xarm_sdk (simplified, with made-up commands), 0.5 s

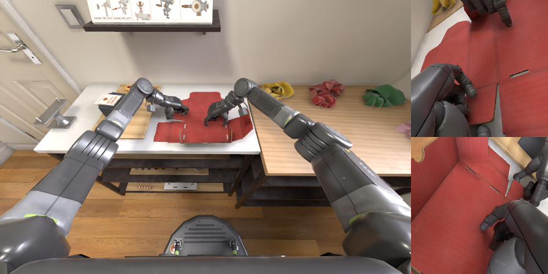R 565 -51 16, 1 0 -100, 3 100 0, 44, tips 11 7 123, 15 89 124, 6 44 74, -10 40 66, -22 39 60. L 631 139 1, 2 -9 -100, -31 95 -9, 26, tips 16 -18 106, 16 -75 107, 6 -43 74, -10 -40 66, -22 -39 60. Base. Camera 102 1 537, 60 0 -80, -1 -100 0
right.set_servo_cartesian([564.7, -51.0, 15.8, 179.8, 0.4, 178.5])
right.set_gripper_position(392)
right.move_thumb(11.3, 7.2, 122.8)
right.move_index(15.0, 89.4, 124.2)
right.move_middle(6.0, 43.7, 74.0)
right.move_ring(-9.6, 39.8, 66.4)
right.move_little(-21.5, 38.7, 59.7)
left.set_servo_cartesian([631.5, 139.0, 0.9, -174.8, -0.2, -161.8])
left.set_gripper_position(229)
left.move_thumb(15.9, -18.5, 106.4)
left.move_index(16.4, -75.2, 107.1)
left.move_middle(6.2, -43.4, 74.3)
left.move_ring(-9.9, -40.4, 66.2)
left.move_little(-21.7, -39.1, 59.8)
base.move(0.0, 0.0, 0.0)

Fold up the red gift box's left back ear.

right.set_servo_cartesian([562.7, -56.8, -4.0, 181.5, -0.2, 178.3])
right.set_gripper_position(259)
right.move_thumb(12.0, 9.1, 122.8)
right.move_index(15.4, 76.0, 124.4)
right.move_middle(6.0, 43.9, 74.2)
right.move_ring(-9.6, 39.8, 66.0)
right.move_little(-21.3, 39.2, 59.5)
left.set_servo_cartesian([632.4, 102.4, 27.5, -175.0, -0.2, -161.8])
left.set_gripper_position(230)
left.move_thumb(16.2, -18.6, 106.0)
left.move_index(16.1, -74.8, 107.9)
left.move_middle(6.2, -44.0, 74.0)
left.move_ring(-9.9, -40.5, 66.4)
left.move_little(-21.3, -39.8, 59.8)
base.move(-0.1, 0.1, 0.0)
